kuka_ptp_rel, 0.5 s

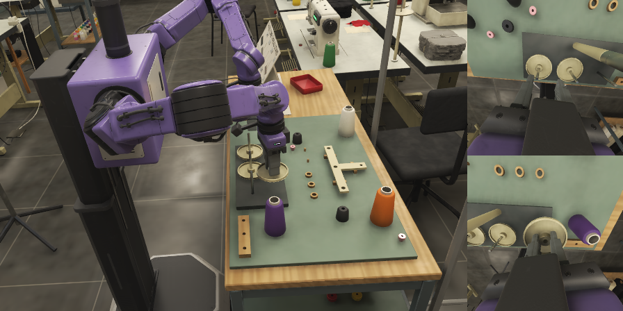R joints 122 39 53 118 83 78 -146, 426 -135 943, 1 -1 -100, 21 -98 1, 23. L joints 121 35 60 123 83 80 -131, 388 91 960, 1 -1 -100, -11 -99 1, 45. Torso joints 757. Base. Camera 343 -995 1589, -2 82 -57, 100 -3 -8

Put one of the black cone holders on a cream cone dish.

R: PTP_REL {A1 -0.08, A2 -0.17, A3 0.17, A4 0.08, A5 0.26, A6 0.05, A7 -0.29}
R: GRIP(0.0)
L: PTP_REL {A1 4.09, A2 16.44, A3 -11.45, A4 -1.05, A5 -5.13, A6 0.59, A7 -8.71}
L: GRIP(50.0)
